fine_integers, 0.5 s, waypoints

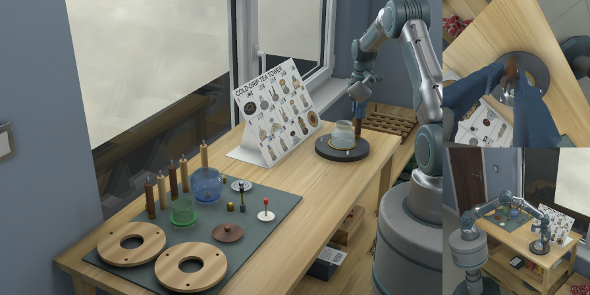R 447 -524 124, -1 -1 -100, -63 78 0, 23. Base. Camera -190 1222 946, 52 -72 -46, -82 -57 -4
44696,-52378,12382,10390,-29562,102,2270,0,0,0

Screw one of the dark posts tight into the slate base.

46015,-52313,12394,-8175,-30370,66,0,4,0,2
